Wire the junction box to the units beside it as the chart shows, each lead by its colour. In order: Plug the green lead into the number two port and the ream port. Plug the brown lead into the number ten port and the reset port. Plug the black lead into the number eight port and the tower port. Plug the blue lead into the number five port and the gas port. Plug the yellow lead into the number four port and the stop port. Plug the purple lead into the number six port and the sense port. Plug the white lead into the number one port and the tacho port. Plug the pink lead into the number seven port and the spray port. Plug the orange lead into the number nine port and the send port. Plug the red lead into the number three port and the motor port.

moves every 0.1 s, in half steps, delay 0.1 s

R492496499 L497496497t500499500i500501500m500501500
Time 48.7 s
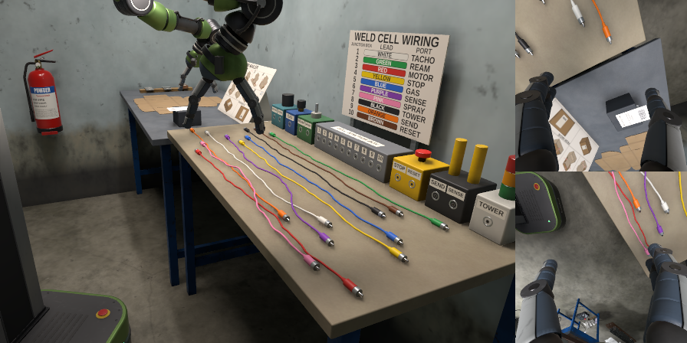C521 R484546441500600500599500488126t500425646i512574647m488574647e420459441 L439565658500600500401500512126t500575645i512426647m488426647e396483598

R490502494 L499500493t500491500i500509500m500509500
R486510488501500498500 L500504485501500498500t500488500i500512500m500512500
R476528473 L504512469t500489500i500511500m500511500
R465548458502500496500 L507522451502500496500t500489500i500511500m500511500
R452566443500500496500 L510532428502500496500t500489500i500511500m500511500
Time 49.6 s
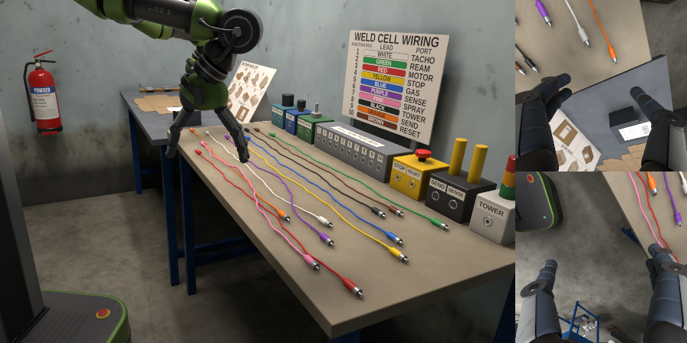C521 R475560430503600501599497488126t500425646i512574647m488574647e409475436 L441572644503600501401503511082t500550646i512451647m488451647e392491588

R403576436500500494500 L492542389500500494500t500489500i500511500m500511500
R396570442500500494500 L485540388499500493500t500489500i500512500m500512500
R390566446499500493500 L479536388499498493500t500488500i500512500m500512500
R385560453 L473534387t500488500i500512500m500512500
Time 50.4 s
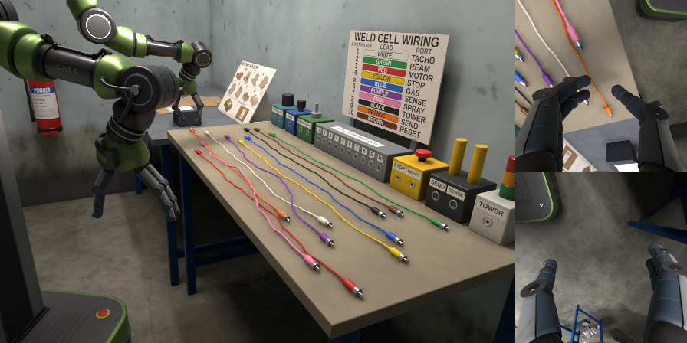C521 R442582413509600501599491488126t500425646i512574647m488574647e374500433 L436584608510599501401510510028t500523646i512477647m488477647e374505566

R365528481497500497500 L442514394t500487495i500511497m500511497
R363520487497500497500 L438510399497498497500t500504503i500499502m500499502
R362512493497500497500 L433504401497500497500t500495499i500504500m500504500
R368504500 L431500409497500497500t500507503i500496502m500496502
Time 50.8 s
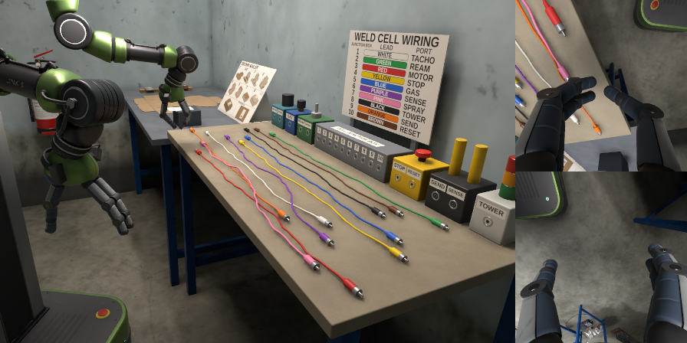C521 R421587409511599500599489488126t500425646i512574647m488574647e354507437 L428587590512599501401512509010t500513642i512485645m488485645e361508557

R377498504 L435498421
R398494506498500499500 L447496439496500498500
R424494506 L459496457
R454494507498500499500 L474498474
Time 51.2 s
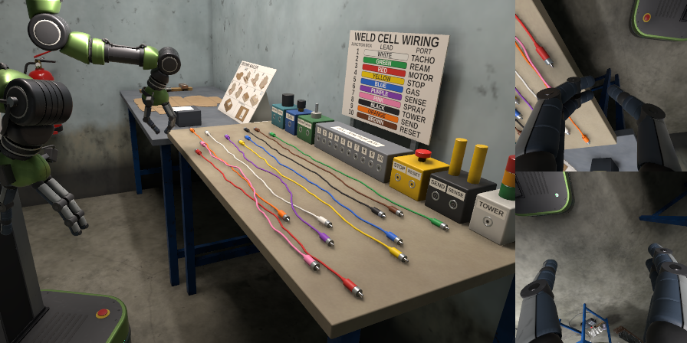C521 R401587409513599499599487489126t500425646i512574647m488574647e336509444 L418587577514599500401514509019t500519645i512482646m488482646e347508552

R477496504
hold
hold
L498498499
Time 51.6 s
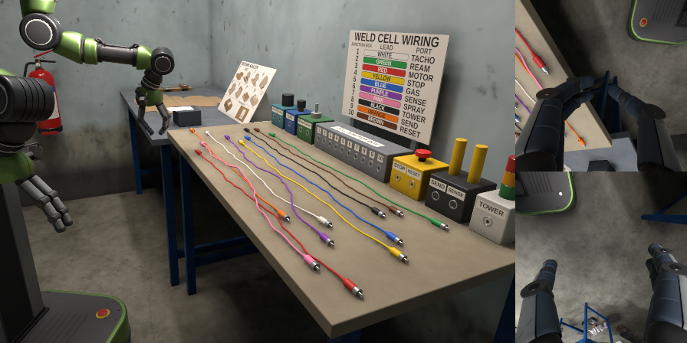C521 R395587410513599499598487489126t500425646i512574647m488574647e331508447 L415587573514599499401514509020t500519645i512482646m488482646e343508551

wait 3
R496500500
L496498500
hold
hold
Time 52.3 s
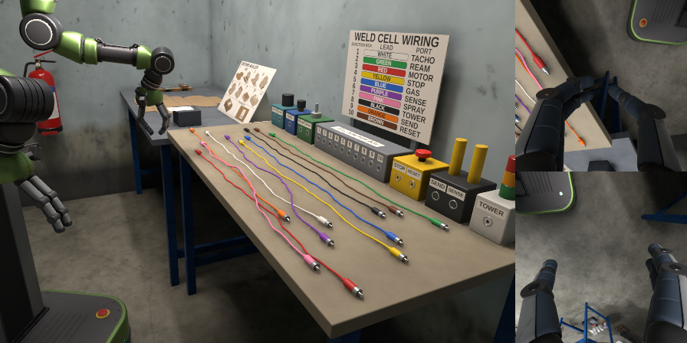C521 R395587410513599499599487489126t500425646i512574647m488574647e331508447 L415587573514599499401514509020t500519645i512482646m488482646e343508551

hold
hold
B504500502
B509499505
B516498509
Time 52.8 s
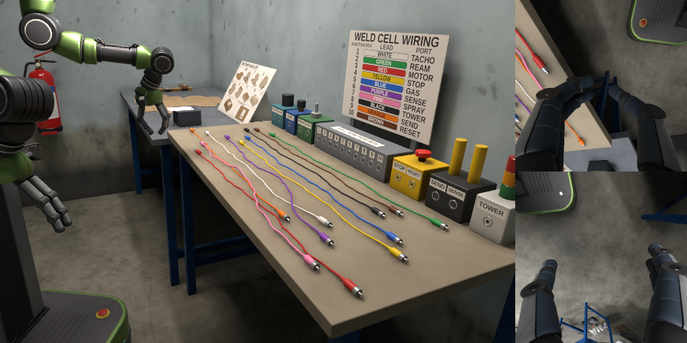C521 R395587410513599499599487489126t500425646i512574647m488574647e331508447 L414586573514599499401514509020t500519645i512482646m488482646e344508551

B522498512
B528497515
B534497518
B539496521
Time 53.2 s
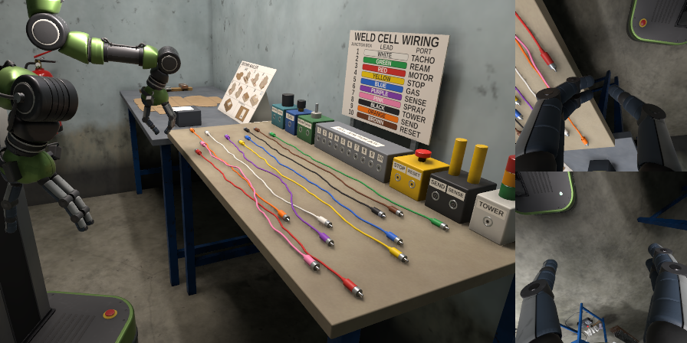C521 R407587410513599499599487492126t500425646i512574647m488574647e342508445 L421586575514599499401514505020t500519645i512482646m488482646e351508550

B544496524
B548496527
B552496528
B555495530
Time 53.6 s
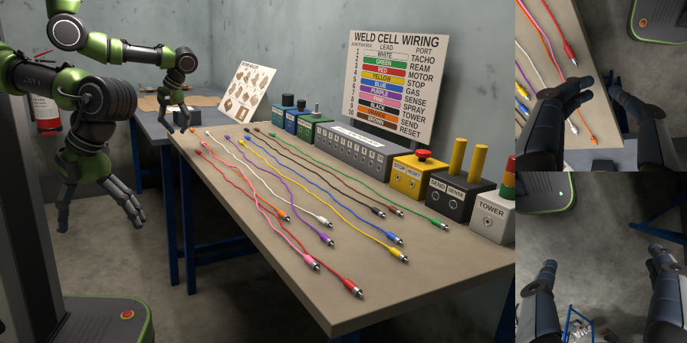C521 R432587413513599500599487499126t500425646i512574647m488574647e365508443 L434586578514599500401514498020t500519645i512482646m488482646e366508548

B558495532
B560495533
B562495534
B564495535
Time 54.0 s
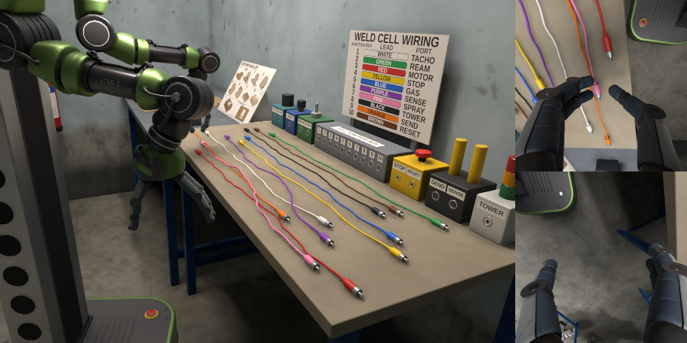C521 R465587419513599501599487509126t500425646i512574647m488574647e395508443 L451586583514599502402514489020t500519645i512482646m488482646e386508547

B564495535
R499498502 B563495534
B562495534
B561495533
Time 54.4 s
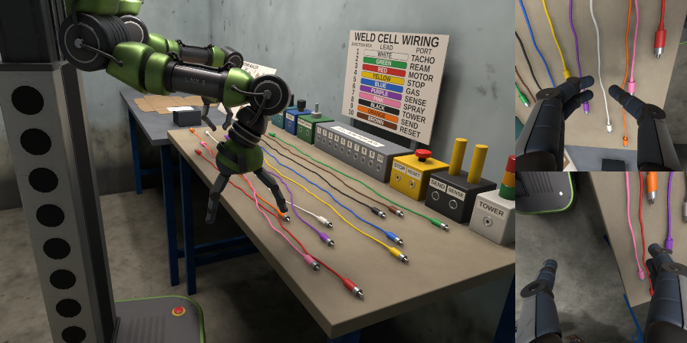C521 R500587429513599503597487519126t500425646i512574647m488574647e428508446 L469587591513599503403514479020t500519645i512482646m488482646e408508549

B559496532
B556496531
B553496529
B549495527
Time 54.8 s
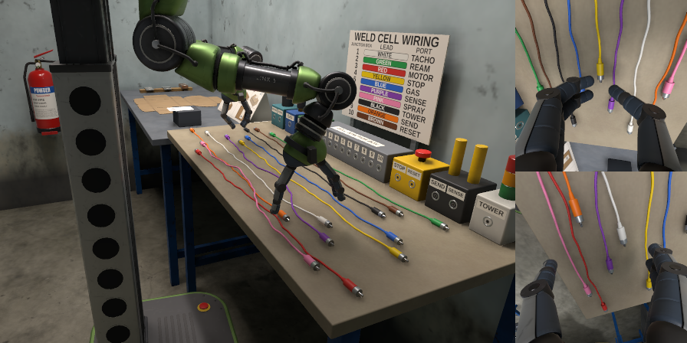C521 R532587443512599504595487529126t500425646i512574647m488574647e458508452 L485587601513599504406514469020t500519645i512482646m488482646e428508552

B544496524
B539497522
B534497519
B529497516
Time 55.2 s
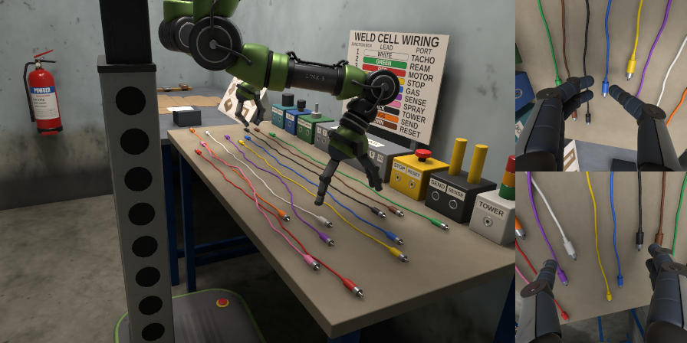C521 R556587455512599505592487536126t500425646i512574647m488574647e481508458 L497587609513599505408514462021t500519645i512482646m488482646e443508556

B523497512
B517498509
B511499506
hold
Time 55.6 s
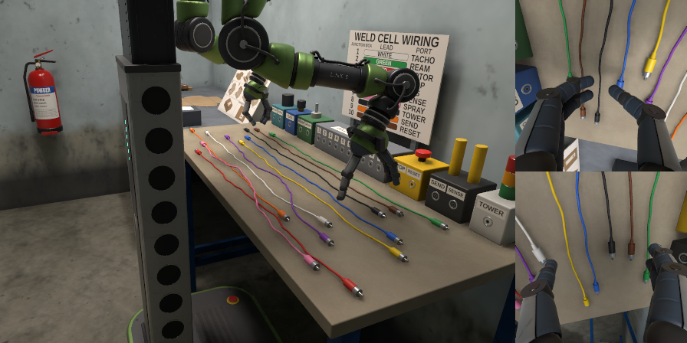C521 R567587462512599505591487540126t500425646i512574647m488574647e493508462 L502587614512599506410514458021t500519645i512482646m488482646e451508559

hold
hold
hold
hold
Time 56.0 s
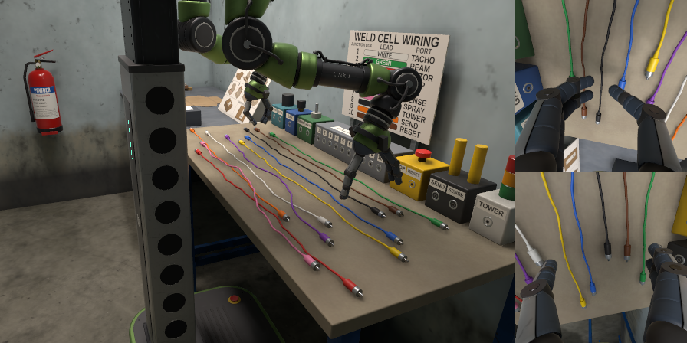C521 R568586463512599505591487540126t500425646i512574647m488574647e494508463 L503586614513599506410514458021t500519645i512482646m488482646e452508559

hold
R500500500 E493502
E470509
E439518
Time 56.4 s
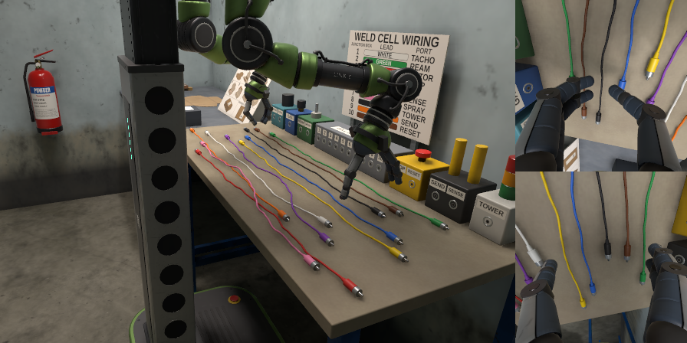C521 R569587463512599505591487540126t500425646i512574647m488574647e494508463 L503587614512599506410514458021t500519645i512482646m488482646e452508559

E413526
E405528
E418524
E448515
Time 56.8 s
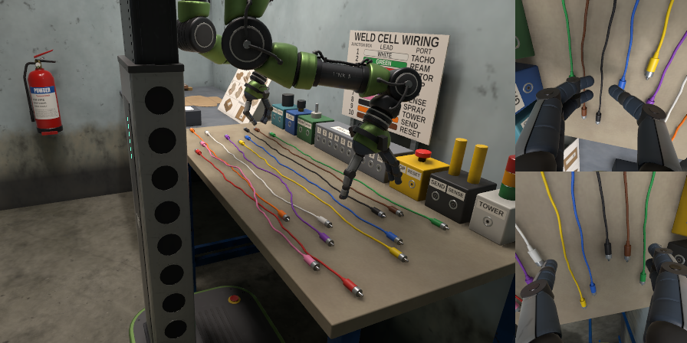C521 R568587463512599505591487540126t500425646i512574647m488574647e494508463 L503587614512599506410514458021t500519645i512482646m488482646e452508559

hold
hold
hold
hold
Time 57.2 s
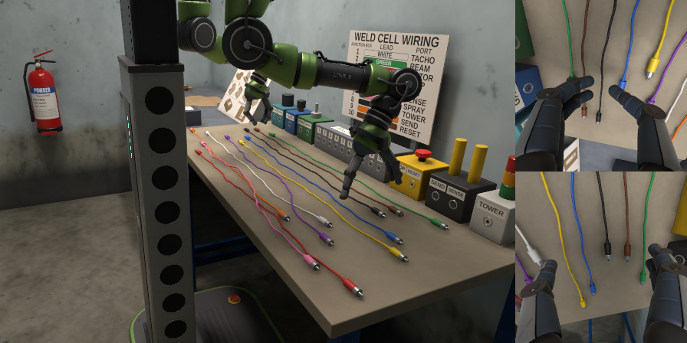C521 R568587463512599505591487540126t500425646i512574647m488574647e494508463 L503587614512599506410514458021t500519645i512482646m488482646e452508559

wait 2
R508500493 L503500503
R518502484 L510502511
R541506468498500504500 L524506524
R563510454497500507500 L539510540498498504500
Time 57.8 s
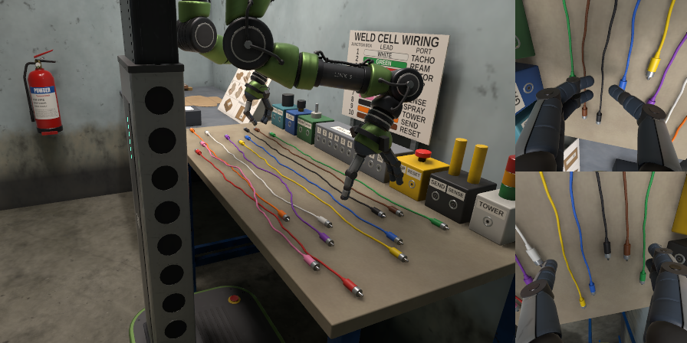C521 R569587462512599505591487540126t500425646i512574647m488574647e495508463 L503587615512599506410514458021t500519645i512482646m488482646e453508560

R582514440494500513500 L554518551496498509500
R591514434492500518500 L563526559494498513500
R588514436490500522500 L559528555493498516500
R575512446490500522500 L548526545493498516500
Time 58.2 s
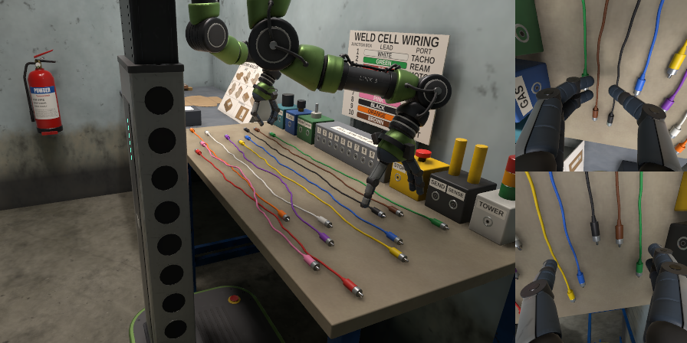C521 R581589453506600503591493540126t500425646i512574647m488574647e511508463 L511590622509600504410510457021t500519645i512482646m488482646e463508569

R554508458490500517500 L532520532494500513500
R533504471492500512500 L520514520496500509500
R516500483 L508508510
hold
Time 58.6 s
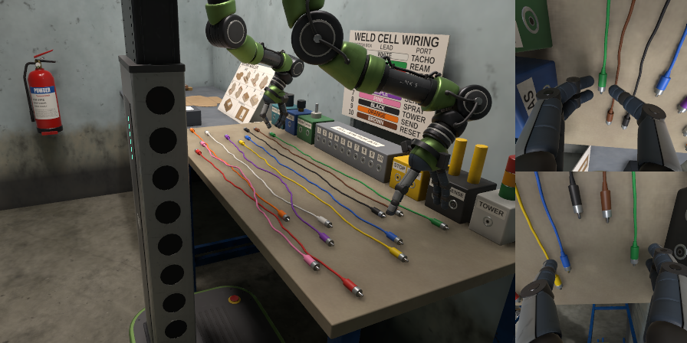C521 R591591446495600498591506540126t500425646i512574647m488574647e530504461 L518594628500600500410501456021t500519645i512482646m488482646e474506580

R502498496 L499502502
hold
hold
R500500500
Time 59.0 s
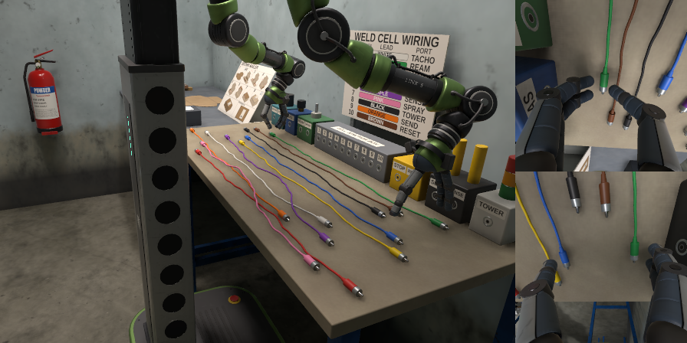C521 R592591445494600497591507540126t500425646i512574647m488574647e532503460 L518594629499600500410500456021t500519645i512482646m488482646e476505582

hold
hold
hold
R504508495
R510518493500498500500
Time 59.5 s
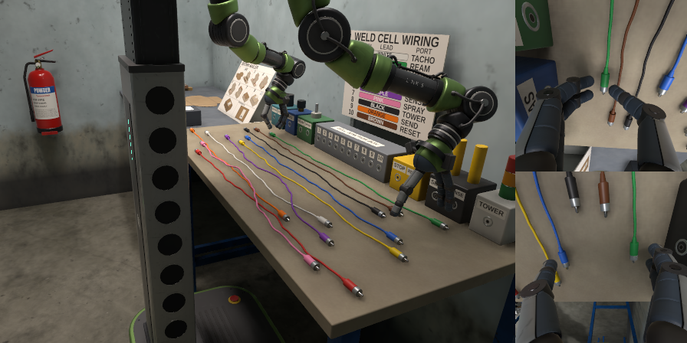C521 R592591445494600497591507540126t500425646i512574647m488574647e533503460 L518594629500600500410500456021t500519645i512482646m488482646e476505582

R511530494
R507536494
R503536497
R499532497
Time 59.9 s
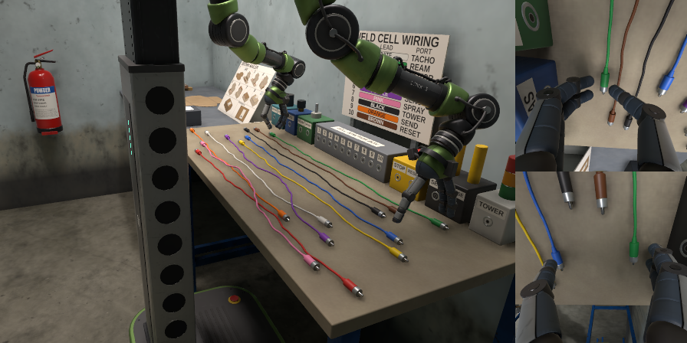C521 R594595444494600497591507541126t500425646i512574647m488574647e537502460 L518594629500600500410500456021t500519645i512482646m488482646e476505582

R493520497
R487510494
R482502492
R478500490
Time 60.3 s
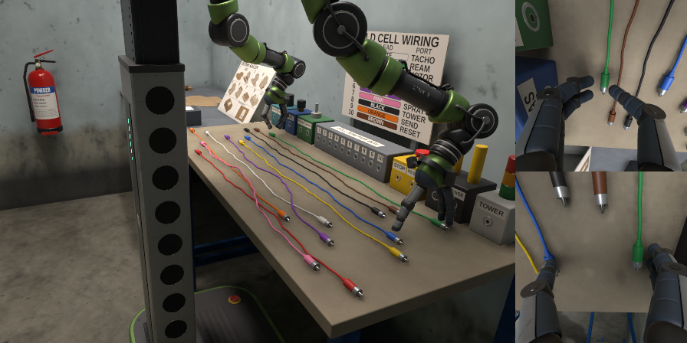C521 R594600443494600497591507541126t500425646i512574647m488574647e540501459 L518594629500600500410500456021t500519645i512482646m488482646e476505582

R475500491
R480498491
R487498494
R496494498
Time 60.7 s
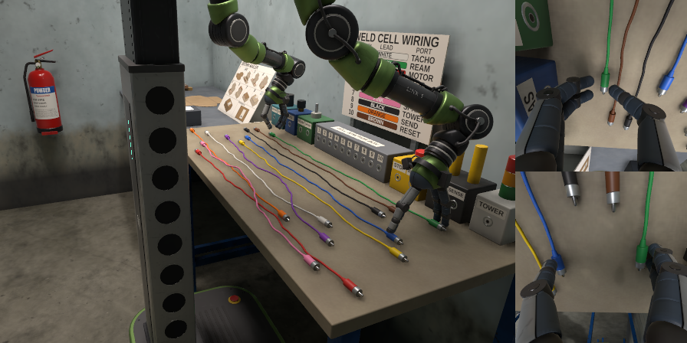C521 R590600442494600497591507541126t500425646i512574647m488574647e536502459 L518594629500600500410500456021t500519645i512482646m488482646e476505582

R502484501
R505472504t500504500i500496500m500496500
R506456505501500498500t500512500i500488500m500488500
R506446505502500496500i500488500m500488500
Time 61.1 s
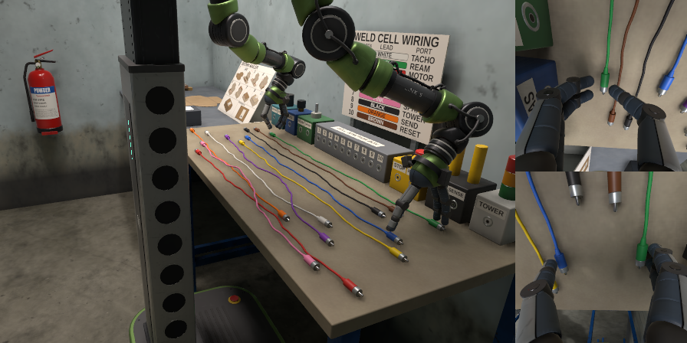C521 R591598442494600497591507541126t500426646i512573647m488573647e534503459 L518594629500600500410500456021t500519645i512482646m488482646e476505582

R505448502502500495500t500511499i500489499m500489499
R505458502t500511500i500489500m500489500
R502474501t500511500i500489500m500489500
R504488502t500512500i500488500m500488500
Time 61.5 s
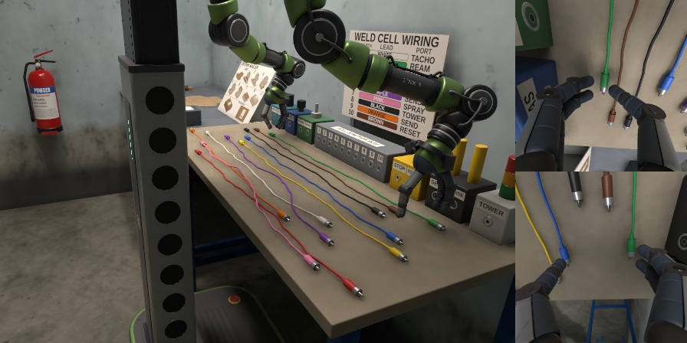C521 R592590443496600498591504541099t500441646i512557647m488557647e530504460 L518594629500600500410500456021t500519645i512482646m488482646e476505582

R502496501501498498500t500511500i500489500m500489500
R504500502t500511500i500488500m500488500
R503500503t500512500i500488500m500488500
R503500503t500512500i500488500m500488500
